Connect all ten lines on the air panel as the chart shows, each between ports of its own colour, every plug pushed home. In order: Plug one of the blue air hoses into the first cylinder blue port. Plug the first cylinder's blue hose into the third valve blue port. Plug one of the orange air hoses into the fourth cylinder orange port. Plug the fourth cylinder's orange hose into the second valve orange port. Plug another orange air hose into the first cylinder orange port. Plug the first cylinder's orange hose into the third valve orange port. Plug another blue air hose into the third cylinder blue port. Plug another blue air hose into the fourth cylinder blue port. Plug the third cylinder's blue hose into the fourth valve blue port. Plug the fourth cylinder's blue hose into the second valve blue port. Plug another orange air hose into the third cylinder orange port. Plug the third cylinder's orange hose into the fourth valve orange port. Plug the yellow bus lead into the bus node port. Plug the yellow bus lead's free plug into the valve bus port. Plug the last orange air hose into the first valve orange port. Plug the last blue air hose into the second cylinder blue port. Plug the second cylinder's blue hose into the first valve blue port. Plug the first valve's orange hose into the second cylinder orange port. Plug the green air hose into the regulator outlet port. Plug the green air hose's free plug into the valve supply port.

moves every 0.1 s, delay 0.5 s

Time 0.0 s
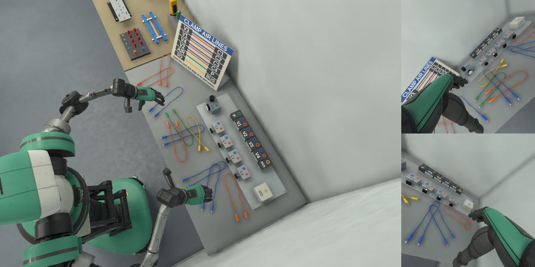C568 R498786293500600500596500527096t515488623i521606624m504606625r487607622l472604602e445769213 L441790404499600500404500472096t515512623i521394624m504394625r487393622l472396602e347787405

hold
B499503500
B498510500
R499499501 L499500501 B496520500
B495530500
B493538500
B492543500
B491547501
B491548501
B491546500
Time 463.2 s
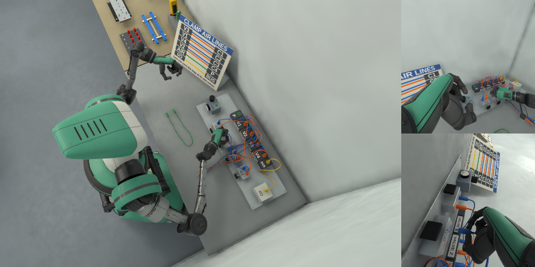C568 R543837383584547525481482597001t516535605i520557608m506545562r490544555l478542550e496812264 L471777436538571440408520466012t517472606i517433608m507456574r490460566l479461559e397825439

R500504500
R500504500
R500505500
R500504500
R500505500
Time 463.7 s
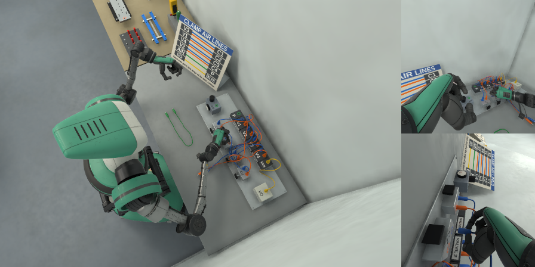C568 R544839383582550528482477595001t516535605i520557608m506545562r490544555l478542550e495814264 L471777436538571440408520466012t517472606i517433608m507456574r490460566l479461559e397825439

R500507500t504509496i501489494m500500501
R500509500t504511495i501488493
R500510499t504513494i501486491
R501512499t505514493i501484490
R501513499t505516492i501483489
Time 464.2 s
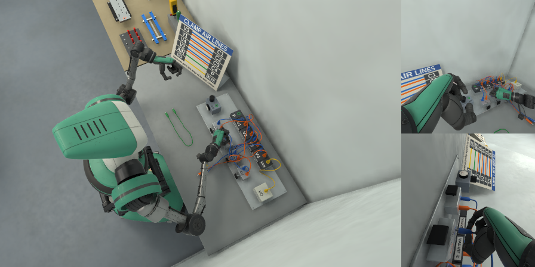C568 R544840383582550528481476595001t515535605i520557608m506545562r490544555l478542550e494815264 L471777436538571440408520466012t517472606i517433608m507456574r490460566l479461559e397824439

R501501500500500500500i503482489
hold
R502501500499500500500
hold
hold
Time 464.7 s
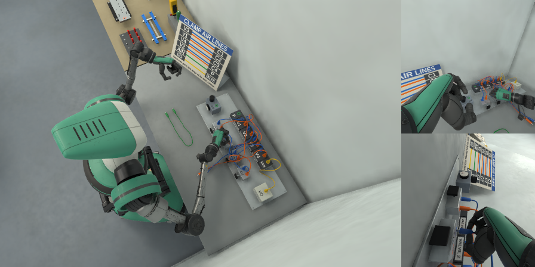C568 R544841383582549529481476595000t513536604i519557608m506545563r490544555l478542550e493816264 L470777436538571440408520466012t517472606i517433608m507456574r490460566l479461559e397825439

hold
hold
R501499500
R500497500
R500493500
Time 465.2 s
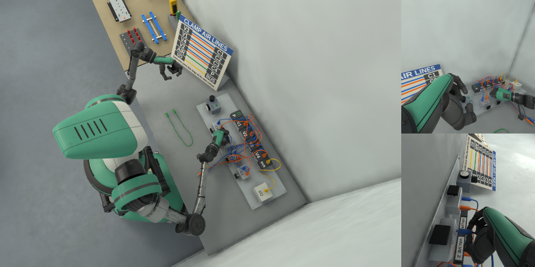C568 R544841383582550528481477595000t514536605i519556608m506545563r490544555l478542550e494815264 L471777436538571440408520466012t517472606i517433608m507456574r490460566l479461559e397825439

R500490500
R500489500
R500490500
R500493500
R500495500
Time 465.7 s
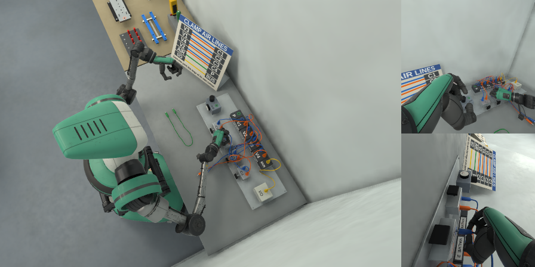C568 R544841383582550528481477595000t514535605i519556608m506545563r490544555l478542550e494815264 L471777436538571440408520466012t517472606i517433608m507456574r490460566l479461559e397825439

hold
hold
hold
hold
hold
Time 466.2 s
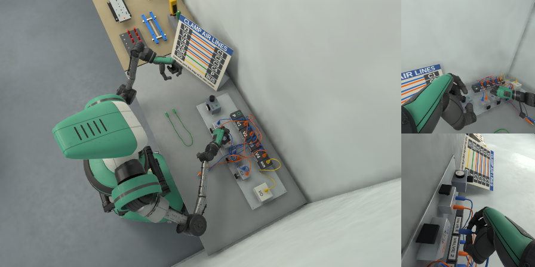C568 R544836383582550528481477595000t514536605i519556608m506545563r490544555l478542550e495813264 L471777436538571440408520466012t517472606i517433608m507456574r490460566l479461559e397825439

R500501500499500500500
R499503499
R499504499498500501500 L500500500
R499505499498500501500
R500504500
R499504500499500500500
R499504500499500500500
R500505500
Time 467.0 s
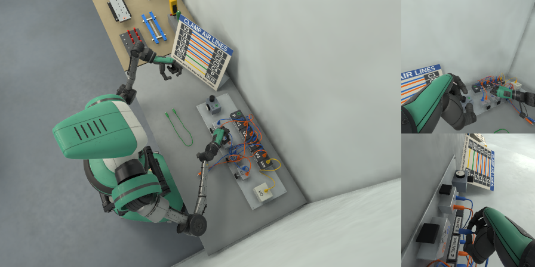C568 R544837383582550528481478596000t514536605i519556608m506545563r490544555l478542550e496812264 L471777436538571440408520466012t517472606i517433608m507456574r490460566l479461559e397825439

R500505499
R500504499
R500504500
R500504500
R500505500
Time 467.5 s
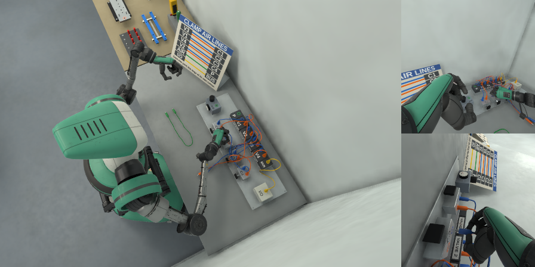C568 R544839383582551526481480596000t514536605i519556608m506545563r490544555l478542550e496812264 L471777436538571440408520466012t517472606i517433608m507456574r490460566l479461559e397825439

R500506500
R500507500
R500499500
hold
Rt506517491
